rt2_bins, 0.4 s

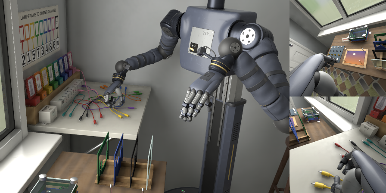R 318 -326 40, -5 51 -86, 99 -6 -9, 8, tips 17 31 106, 18 63 108, 7 43 75, -10 40 66, -21 39 60. L 423 291 260, 0 0 -100, -100 0 0, 96, tips 15 12 123, 21 -106 124, 4 -106 125, -13 -107 122, -28 -104 102. Base. Camera 1149 934 646, -59 -74 -34, -79 61 5

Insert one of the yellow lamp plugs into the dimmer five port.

0 129 135 121 127 128 133 234 128 128 128 128 128 128 128 128 128 128 128 128 128 128 128 128 128 128 128 128 128 0 128 128 128 128 128 128 128 128 128 128 128 128 128 128 128 128 128 128
